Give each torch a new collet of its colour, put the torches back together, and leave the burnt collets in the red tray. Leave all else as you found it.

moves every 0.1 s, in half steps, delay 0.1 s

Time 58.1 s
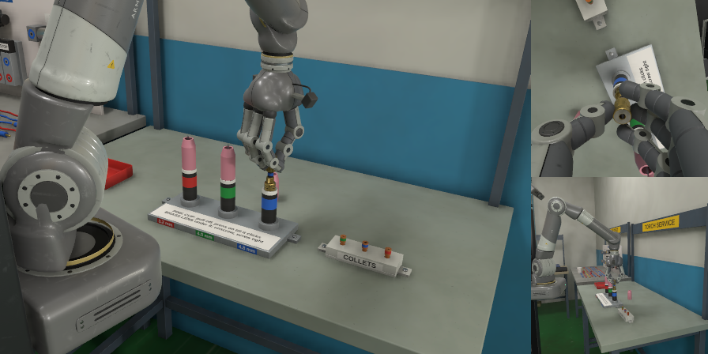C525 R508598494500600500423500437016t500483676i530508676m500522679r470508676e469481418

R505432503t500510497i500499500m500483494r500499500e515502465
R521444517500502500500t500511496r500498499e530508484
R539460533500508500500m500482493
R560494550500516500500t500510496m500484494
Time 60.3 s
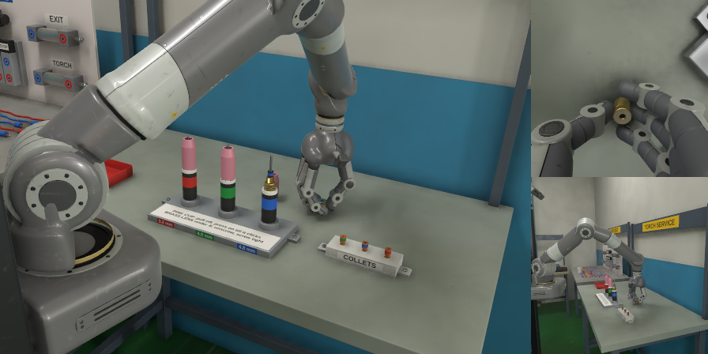C525 R538635518501600500402501482017t500482676i530507676m500522679r470507676e509515438

R499500498t500498500i500503500m500502500r500503500
R494498499t500497500i500504500m500503500r500504500
R492494499t500496499i500505500m500504499r500505500
R494478499t500492499i500513501m500506499r500513501
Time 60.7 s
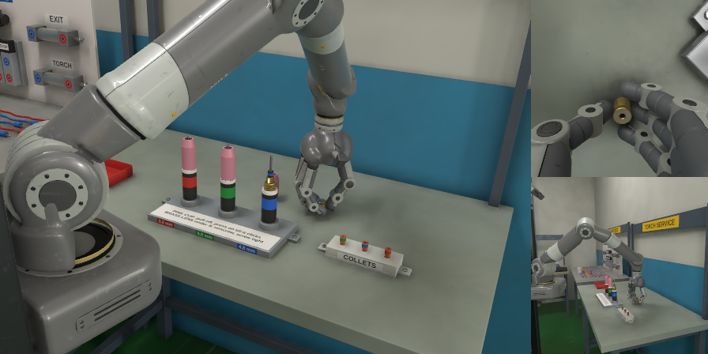C525 R537635518501600500402501483022t500480676i530510676m500525679r470510675e509515438

R498456497t500493500i500513502m500502499r500513502
R492430493i500510502m500498499r500510502
R483410485t500498500i500505501r500505501
R471398477r500503501
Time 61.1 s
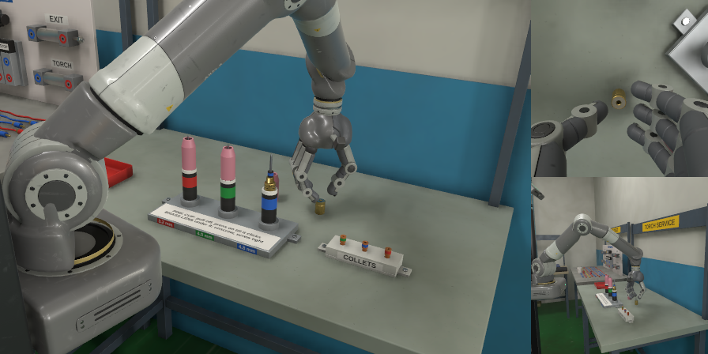C525 R535621516501600500402501483030t500473676i530523678m500526678r470523677e503506434

R462394469
R460392465i500501500
R456396464e441444452
R444410455
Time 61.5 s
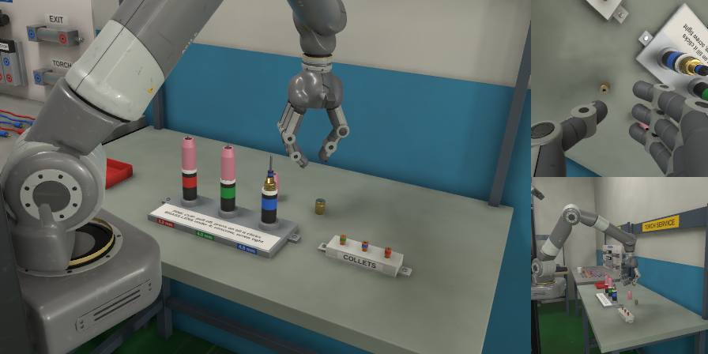C525 R526597509502600501402502483030t500473676i530525678m500526678r470525678e490492423

R436430446498498504500
R428462442
R430494444
R448526457
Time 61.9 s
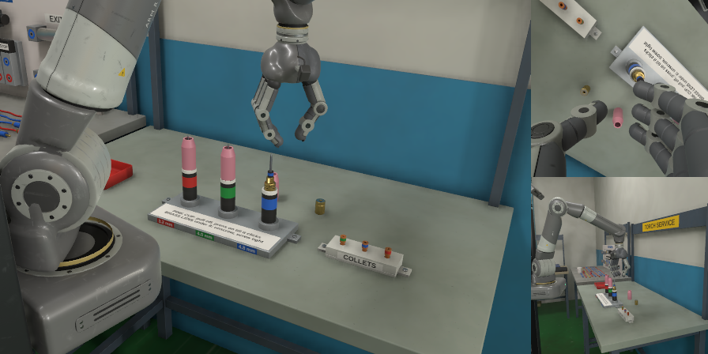C525 R513588498501600500402501482030t500473676i530525678m500526678r470525678e476484416

R470548475
R490560487
R498560497
R500552500
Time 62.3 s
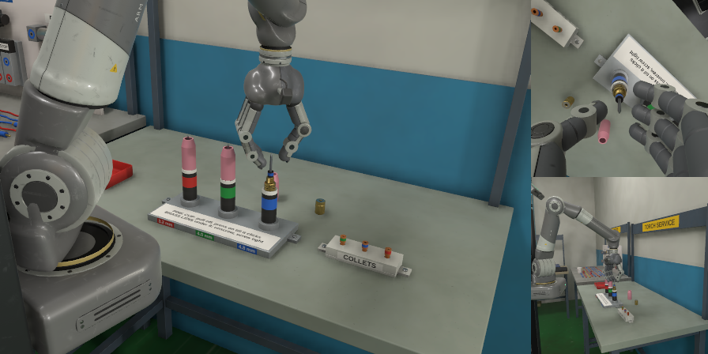C525 R508600493500600500402500482030t500473676i530525678m500526678r470525678e474482414

R500542500
R500524500
hold
hold
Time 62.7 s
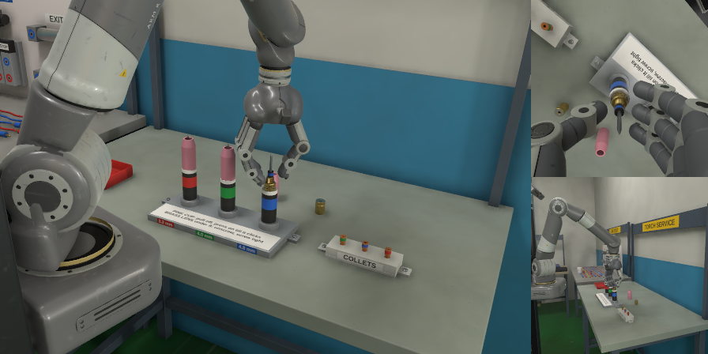C525 R507606494500600500402500482030t500473676i530525678m500526678r470525678e477484416

hold
Rt500503501m500498500
hold
Rt500503501m500498501
Rt500504500m500498500
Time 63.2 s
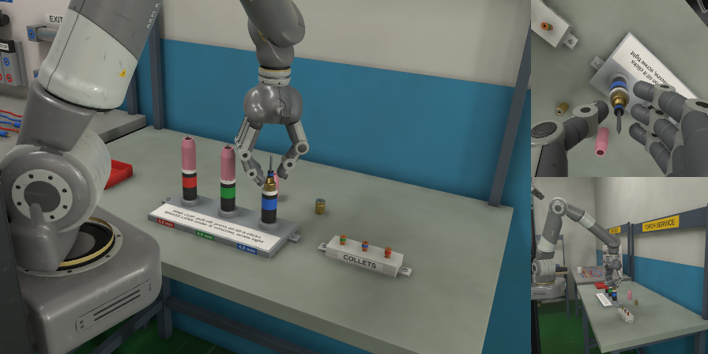C525 R507606494500600500402500482025t500475677i530525678m500524678r470525678e477484416

Rt500505500m500498501
Rt500505499m500498500
Rt500505499m500498500
Rt500504499m500497500
Rt500503500
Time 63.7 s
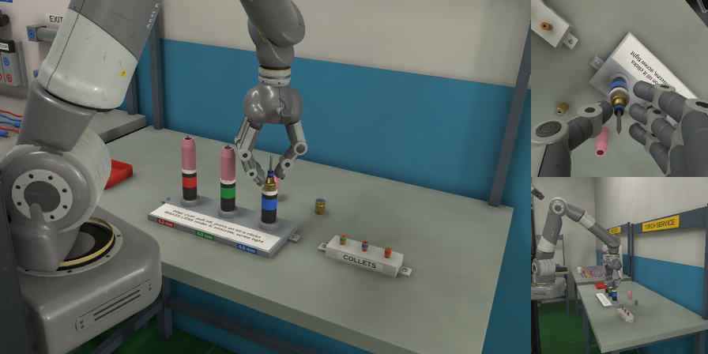C525 R507606494500600500402500482018t500481676i530525678m500522678r470525678e477484416

Rm500497500
Rm500497500
Rt500502500m500497500
Rm500497500
Rt500502499m500496499
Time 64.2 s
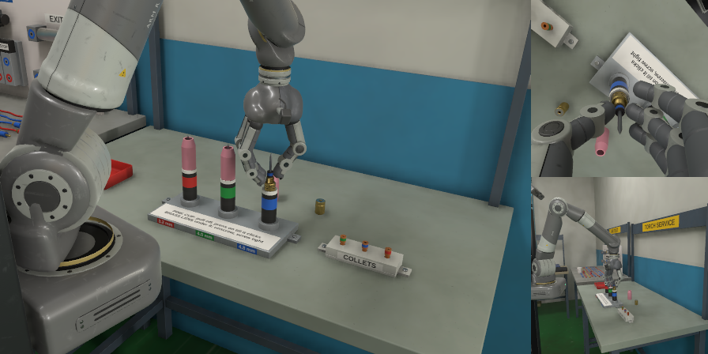C525 R508606494500600500402500482010t500483676i530525678m500517679r470525678e477484416

Rt500502499m500496499
Rm500496499
R500498500m500496499
R500490500m500496499
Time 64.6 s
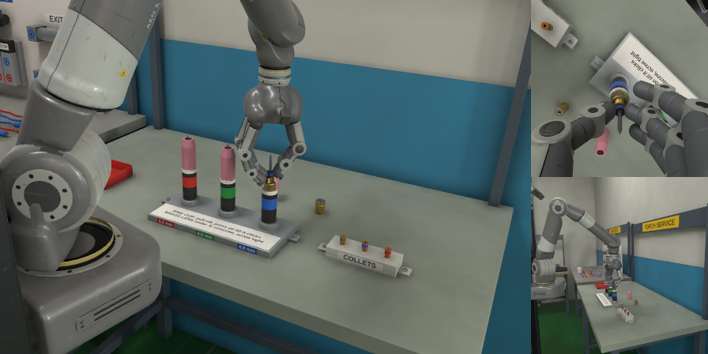C525 R507606494500600500402500482009t500483676i530525678m500515678r470525678e477484416

R500480500m500495499
R500466500t500501499
R500454500m500495498
R502442499
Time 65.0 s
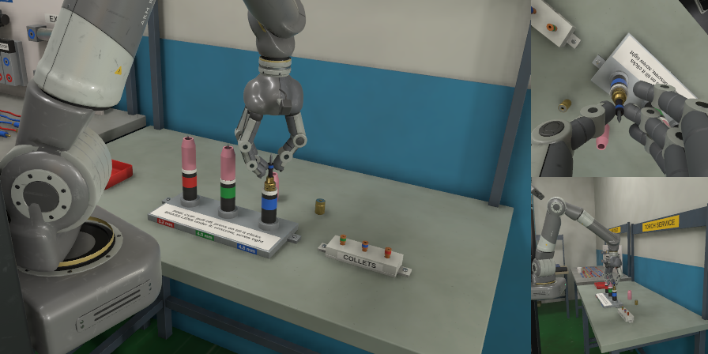C525 R507600494500600500402500481008t500483676i530525678m500514679r470525678e474483415

R502434499
R500438500
R498450501
R500472500
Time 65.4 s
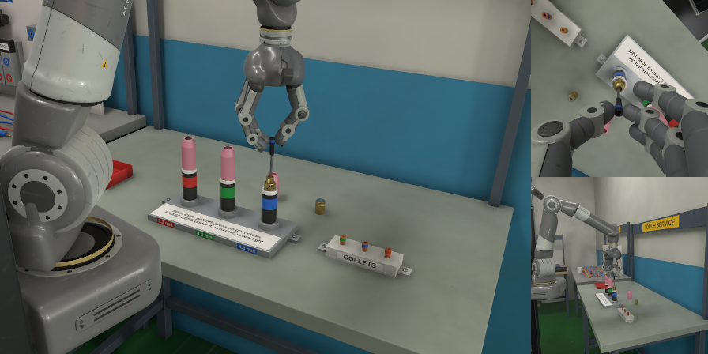C525 R507585494500600500402500482008t500482676i530525678m500514678r470525678e465479413

hold
hold
hold
R483494511500498500500
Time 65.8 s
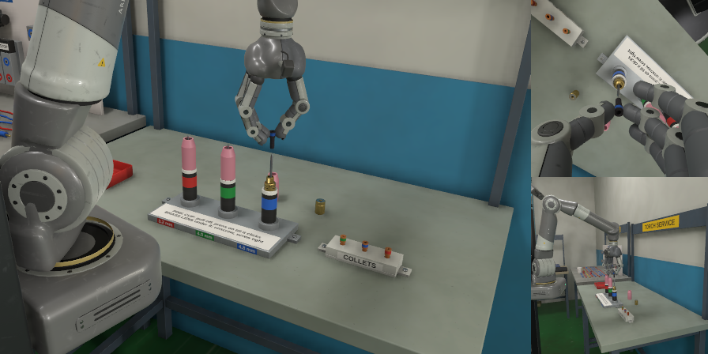C525 R507584493500600500402500482008t500482676i530525678m500514678r470525678e464479412

R463490521500494500500
R439488536500490500500
R418488547500484500500
R405490555500480500500
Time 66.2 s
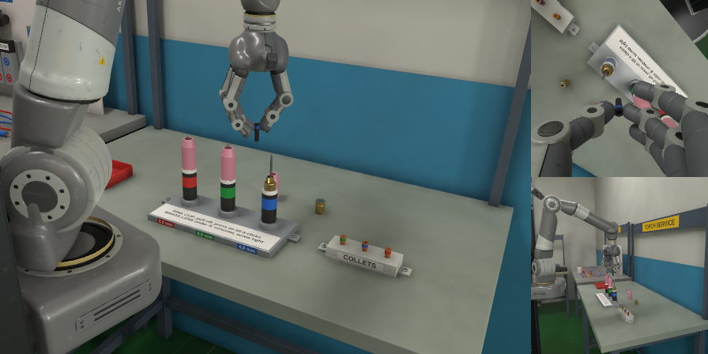C525 R497582499500600500403500476008t500482676i530525678m500514678r470525678e462479414

R399494557500478500500e508504519
R398498558500474500500e518508526
R398500558500472500500e522512534
R396502559501472502500
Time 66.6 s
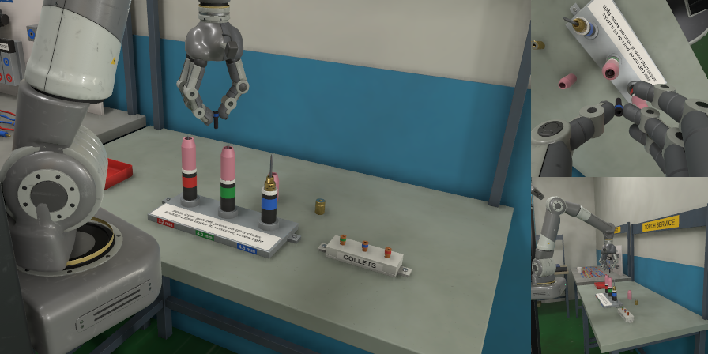C525 R475581512501600499409500458008t500482676i530525678m500514678r470525678e463479419

R396506559501472502500
R400516557501470502500
R403530554501470502500
R407546553501470502500
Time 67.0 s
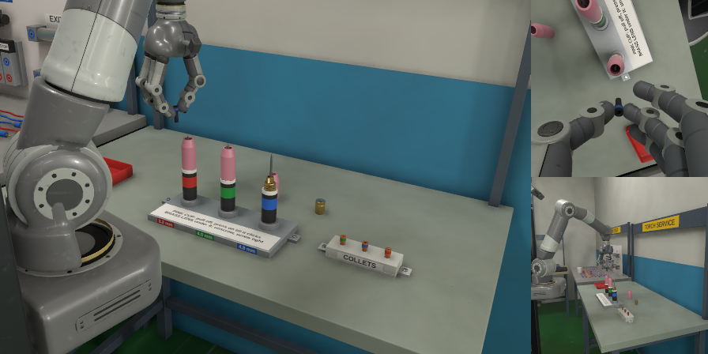C525 R450585526500600499422500437008t500482676i530525678m500514678r470525678e469486435

R411558552501470502500
R415562550503472500500
R416564549503472500500
R415564550503474500500
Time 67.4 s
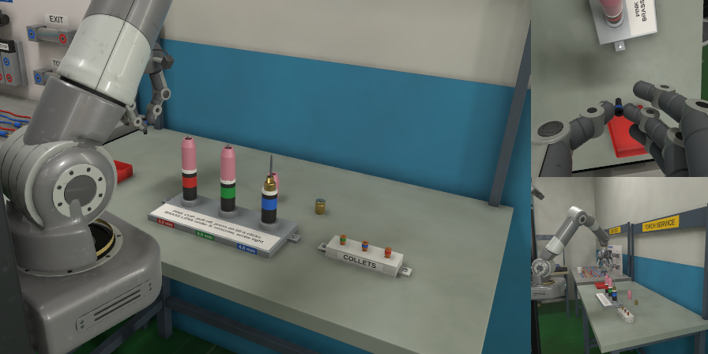C525 R432597536500600499436500423008t500482676i530525678m500514678r470525678e471493449

R416564552501476502500
R419560546501480502500
R428554542503484500500
R446542532503488500500
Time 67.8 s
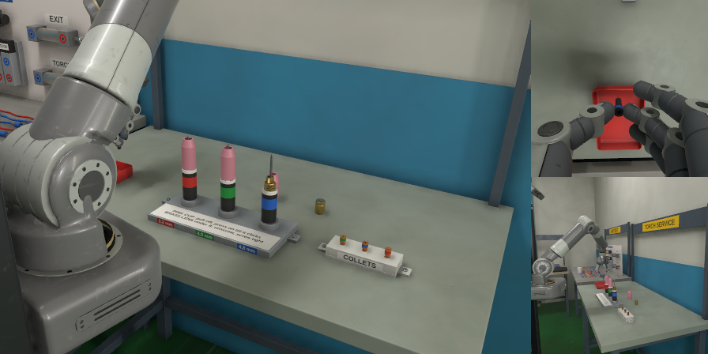C525 R412612548500600499451499413008t500482676i530525678m500514678r470525678e463507472

R466528522503492500500e486530531
R486512511
hold
hold
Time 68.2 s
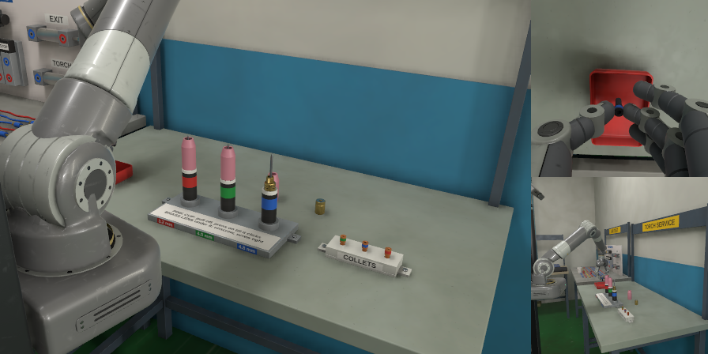C525 R407616551501600500455500411008t500482676i530525678m500514678r470525678e461512476

hold
R484516505497500502500
R469534509494500502500
R473552508
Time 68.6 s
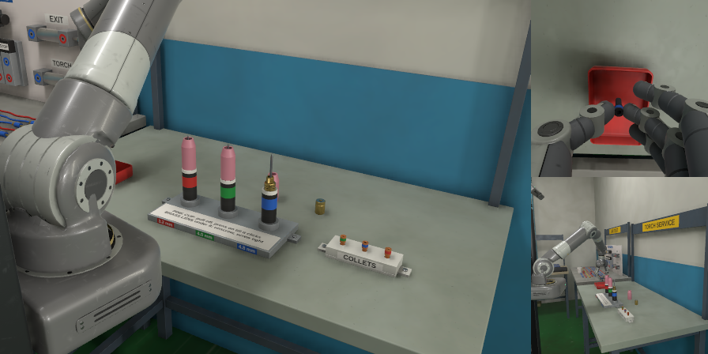C525 R404619552499600498455498411008t500482676i530525678m500514678r470525678e459515479

R485560504
R496552501501500502500
R500540500
R500520500
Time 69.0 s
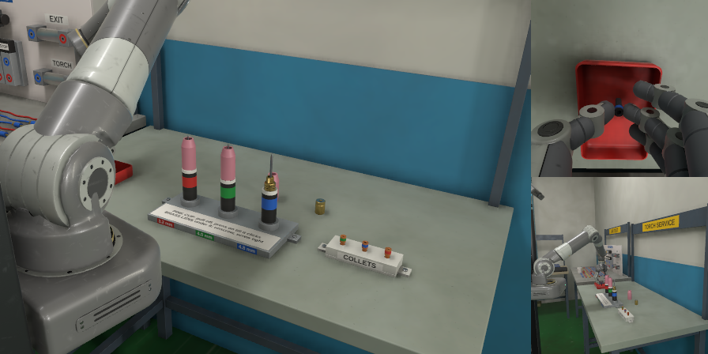C525 R402631553499600497455497411008t500482676i530525678m500514678r470525678e458521484

R500504500
hold
hold
Rt500501500m500498500
R502500499500502500500t500501500m500499500
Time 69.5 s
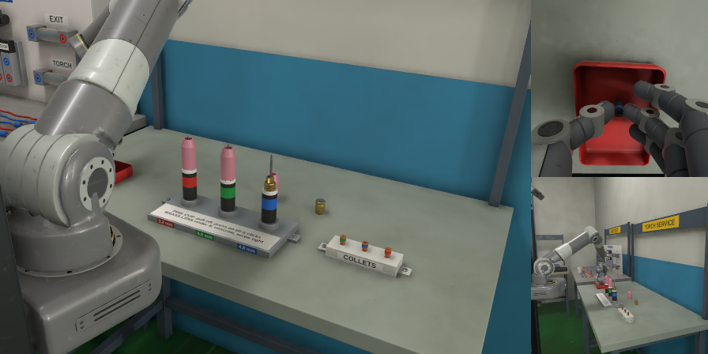C525 R402631553499600498455497411008t500482676i530525678m500514678r470525678e458521484

Rt500498500i500502500m500501500r500502500
R500500500t500497500i500503500m500503500r500503500
Rt500496500i500505500m500504500r500505500
R500496500500502500500t500489500i500508500m500512500r500508500
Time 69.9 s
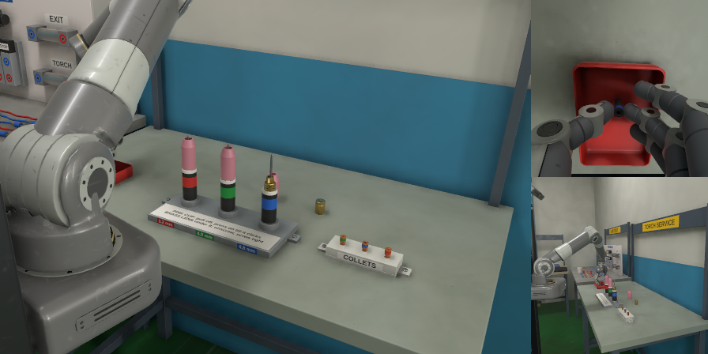C525 R402631553499600498454497411012t500480676i530527678m500516678r470527678e458521484

R502478499i500505500m500512500r500505500
R506458495500502500500i500501500r500501500
R526438484500510500500t500496500i500497500r500496500
R549428474500520500500i500496500
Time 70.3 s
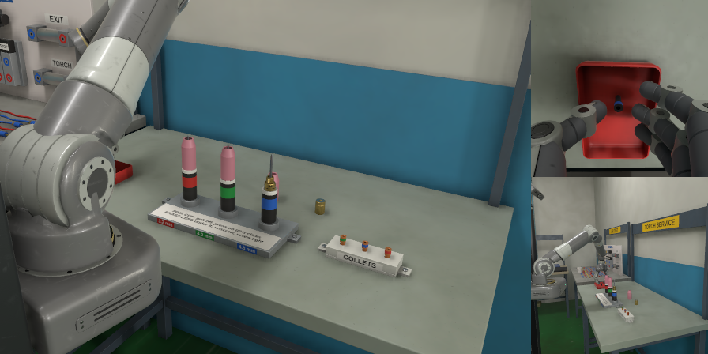C525 R403625552499600498452497412033t500471676i530532678m500527678r470532678e460515480

R571426464500532500500e541440436
R582428455500542500500r500499500e542438428
R588430453497550500500
R588430453497556500500
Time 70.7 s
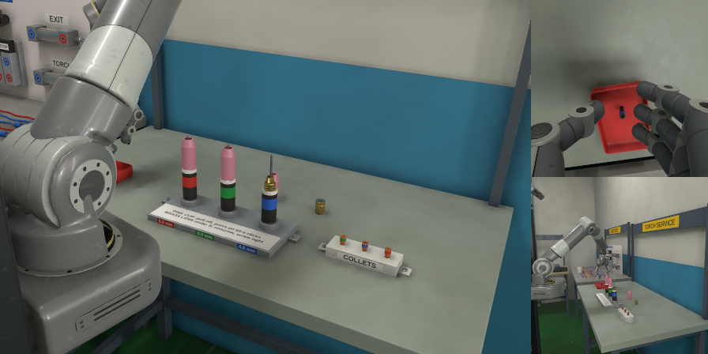C525 R419609544498600499430498428036t500469676i530529678m500528678r470528678e468501463

R588430453499560498500
R590432452499562498500
R591436451497564500500
R593444449497568500500
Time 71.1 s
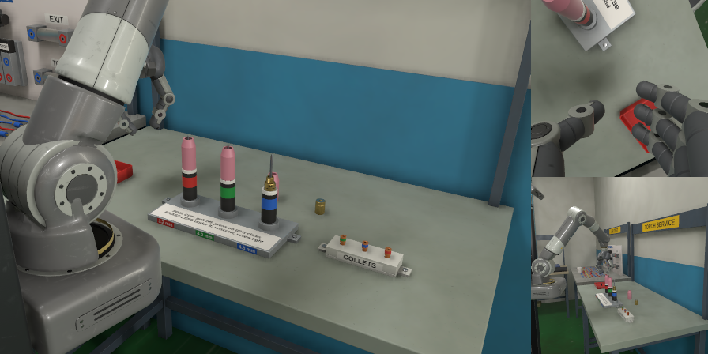C525 R438594533498600500406498467036t500469676i530528678m500528678r470528678e468488443

R599460447499570498500
R605478445499572498500
R606490444497572500500
R606498444497572500500
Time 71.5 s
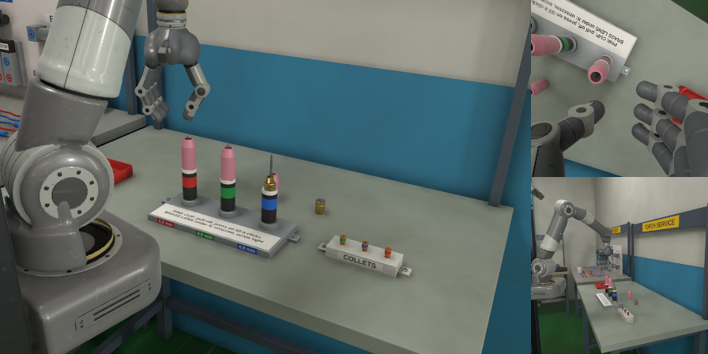C525 R460586521498600501402498521036t500469676i530528678m500528678r470528678e462481427

R606500444499574498500
R606500444499574498500
R606500444499572498500
R606500444499572498500
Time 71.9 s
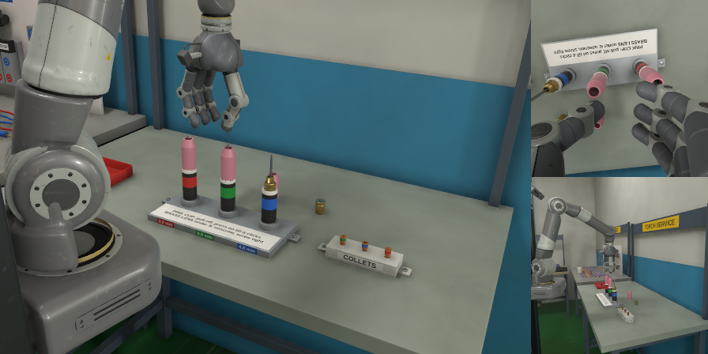C525 R484586509499600501429499570036t500469676i530528678m500528678r470528678e459479420

R606500444499570498500
R606500444499568498500
R606500444499566498500
R605504445499562498500
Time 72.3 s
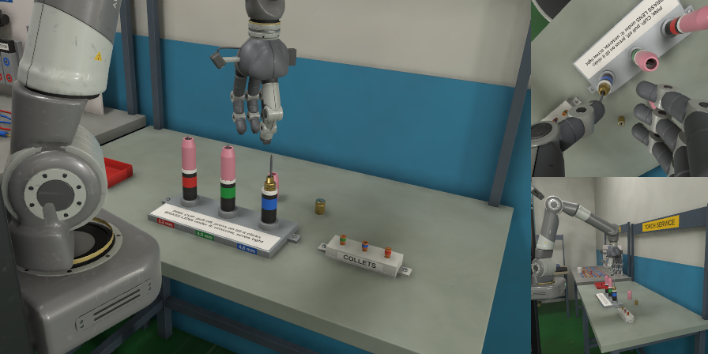C525 R505586498500600501470499595036t500469676i530528678m500528678r470528678e460478418

R602520445499560498500e545512492
R597542449500556500500e556518496
R586566454500552500500
R573582463499548498500
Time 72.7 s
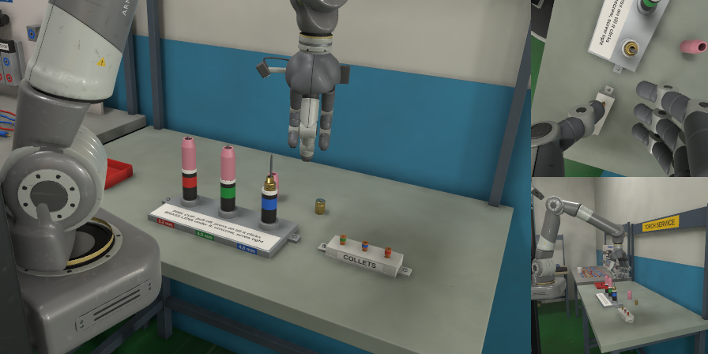C525 R530593484499600501521499598036t500469676i530528678m500528678r470528678e473482417

R559590471499540498500
R547586476499530498500
R530570484500516497500
R513550494
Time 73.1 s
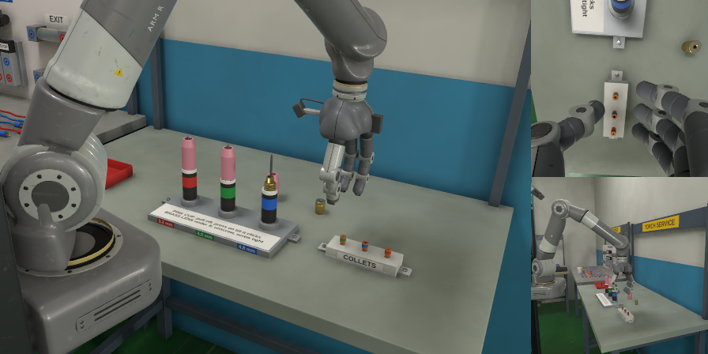C525 R542612478499600500548501588036t500469676i530528678m500528678r470528678e485489420

R500524500
R498506501
hold
R500500500500500500500
